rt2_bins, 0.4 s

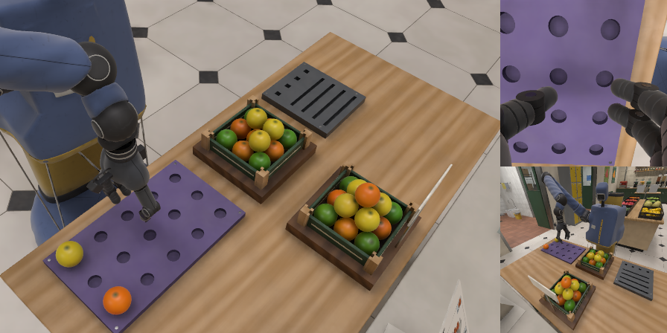R 568 -121 93, -2 1 -100, -99 -13 1, 57, tips 0 -40 176, 15 39 178, -15 39 178. Base. Camera 1122 -370 945, -43 47 -77, 67 74 8

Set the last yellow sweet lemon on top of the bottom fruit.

0 119 43 119 128 125 128 160 128 128 128 128 128 128 128 128 128 128 128 128
